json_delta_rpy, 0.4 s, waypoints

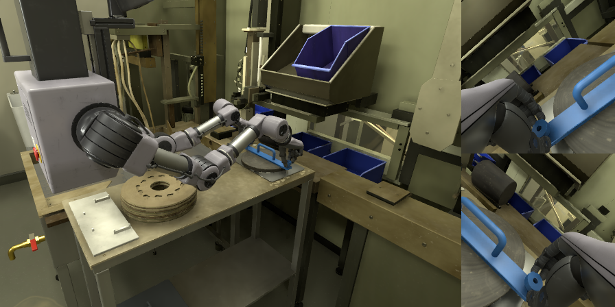R 736 -132 61, 14 0 -99, 98 15 13, 23, tips 13 27 124, 22 65 126, 5 64 124, -11 40 62, -27 38 56. L 738 124 61, 14 1 -99, -99 3 -14, 23, tips 15 -26 124, 22 -64 125, 5 -64 125, -11 -40 64, -27 -37 58. Base. Camera -131 -846 578, 57 72 -41, 79 -61 2

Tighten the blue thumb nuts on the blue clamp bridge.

{"right": {"position": {"x": 1.0, "y": 1.3, "z": -0.2}, "rotation": {"roll": 5.9, "pitch": 2.5, "yaw": -47.2}, "grip": 0.08, "thumb": {"thumb_x": 3.0, "thumb_y": 12.2, "thumb_z": -3.1}, "index": {"index_x": -0.5, "index_y": -9.1, "index_z": -3.1}, "middle": {"middle_x": 0.0, "middle_y": -2.5, "middle_z": -0.8}, "ring": {"ring_x": 0.0, "ring_y": 0.5, "ring_z": -4.0}, "little": {"little_x": 0.0, "little_y": 0.5, "little_z": -2.7}}, "left": {"position": {"x": -0.2, "y": 0.0, "z": 0.2}, "rotation": {"roll": 5.7, "pitch": 2.6, "yaw": -47.8}, "grip": 0.07, "thumb": {"thumb_x": 0.7, "thumb_y": -11.9, "thumb_z": -2.5}, "index": {"index_x": -0.5, "index_y": 7.5, "index_z": -1.9}, "middle": {"middle_x": 0.0, "middle_y": 7.3, "middle_z": -2.0}, "ring": {"ring_x": 0.0, "ring_y": 0.0, "ring_z": -2.9}, "little": {"little_x": 0.0, "little_y": 0.0, "little_z": -3.1}}, "base": {"forward": 0.1, "left": 0.0, "turn_left": 0.0}}
